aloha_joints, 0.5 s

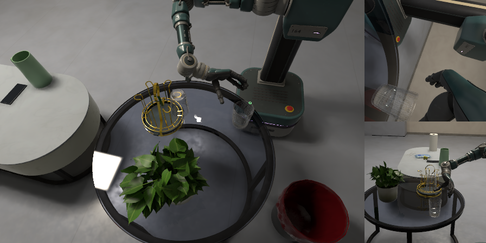R joints 79 91 -101 111 -23 65 3, 381 -227 136, 56 69 -46, -78 62 -1, 96, tips 15 -12 123, 21 106 124, 4 106 125, -13 107 122, -28 104 102. Torso joints 312. Camera 971 -234 808, -51 -20 -83, -26 96 -7
[1.387, 1.595, -1.769, 1.930, -0.408, 1.143, 0.060, 1.00, 0.015, -0.012, 0.123, 0.021, 0.106, 0.124, 0.004, 0.106, 0.125, -0.013, 0.107, 0.122, -0.028, 0.104, 0.102, 0.312]

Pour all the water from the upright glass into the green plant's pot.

[1.295, 1.561, -1.841, 1.951, -0.283, 0.946, -0.150, 1.00, 0.015, -0.012, 0.123, 0.021, 0.106, 0.124, 0.004, 0.106, 0.125, -0.013, 0.107, 0.122, -0.028, 0.104, 0.102, 0.313]
